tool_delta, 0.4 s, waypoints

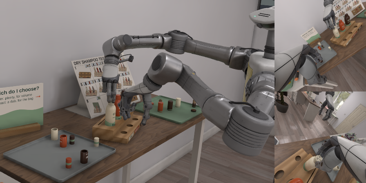R -75 484 1509, 0 100 -1, -3 -1 -100, 21, tips 15 32 134, 26 69 135, 8 70 135, -11 46 60. L 27 445 1186, 0 100 0, 82 0 -57, 57, tips 13 -14 134, 26 -87 135, 7 -87 135, -11 -43 71. Base. Camera 1497, 2 28 96, 100 -7 0

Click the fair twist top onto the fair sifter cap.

R500500500500500500510t499494500i500507500m500507500r500499501 L500500499499500500501r500500500 B500500500
